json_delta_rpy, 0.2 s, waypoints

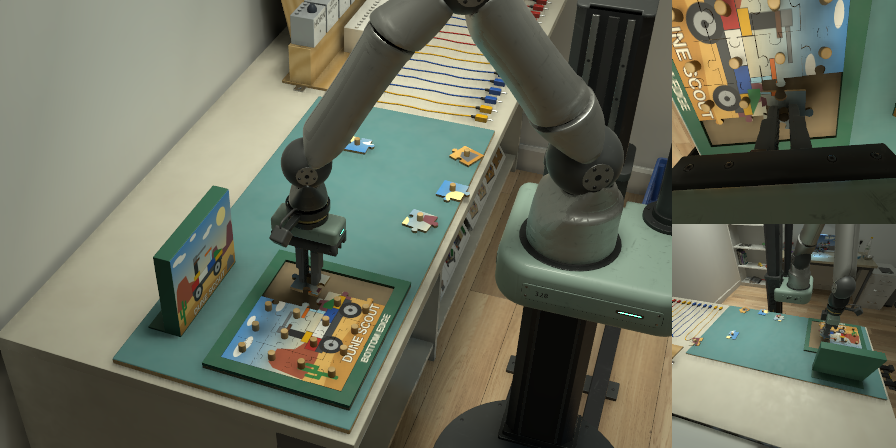R 227 -388 68, 0 0 -100, -3 -100 0, 10. Camera 1342 67 1115, -74 -27 -62, -34 94 -1

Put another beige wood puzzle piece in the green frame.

{"arm": {"position": {"x": 5.2, "y": -0.7, "z": -12.7}, "rotation": {"roll": 0.1, "pitch": 0.1, "yaw": 2.7}, "grip": 0.00}}
